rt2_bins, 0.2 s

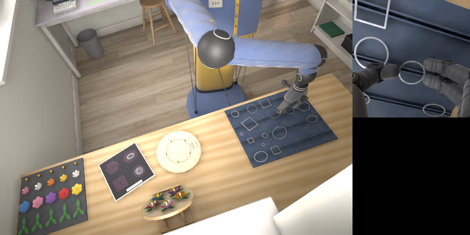R 568 264 806, -1 0 -100, -43 90 0, 39, tips 0 -31 159, 15 29 159, -15 31 160. Base. Camera 1193 -225 1848, -53 -7 -84, 7 99 -13

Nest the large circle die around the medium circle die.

0 130 123 134 128 128 128 194 128 128 128 128 128 128 128 128 128 128 128 128
